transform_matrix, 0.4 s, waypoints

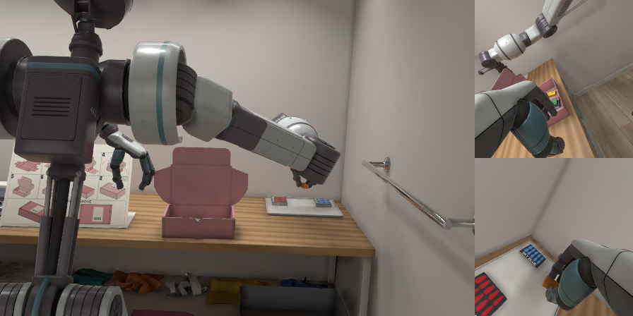R 785 -627 919, 0 -1 -100, 24 -97 1, 17, tips 22 39 153, 29 77 154, 6 76 154. L 431 -31 975, 0 1 -100, -11 99 1, 47, tips 21 -24 153, 30 -92 154, 6 -92 154. Base. Camera -1030 -377 1329, 98 1 -17, 1 -100 3
right matrix: 0.970 0.242 0.003 0.785 0.242 -0.970 -0.009 -0.627 0.000 0.009 -1.000 0.919; gripper: 0.017; thumb: 0.022 0.039 0.153; index: 0.029 0.077 0.154; middle: 0.006 0.076 0.154
left matrix: -0.994 -0.107 0.002 0.431 -0.107 0.994 0.008 -0.031 -0.002 0.007 -1.000 0.975; gripper: 0.047; thumb: 0.021 -0.024 0.153; index: 0.030 -0.092 0.154; middle: 0.006 -0.092 0.154
base: 0.000 0.000 0.000

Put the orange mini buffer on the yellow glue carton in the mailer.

right matrix: 0.763 0.647 -0.006 0.702 0.647 -0.763 0.001 -0.599 -0.003 -0.005 -1.000 0.923; gripper: 0.002; thumb: 0.023 0.048 0.150; index: 0.029 0.070 0.152; middle: 0.006 0.073 0.153
left matrix: -0.994 -0.107 0.002 0.431 -0.107 0.994 0.009 -0.030 -0.003 0.008 -1.000 0.975
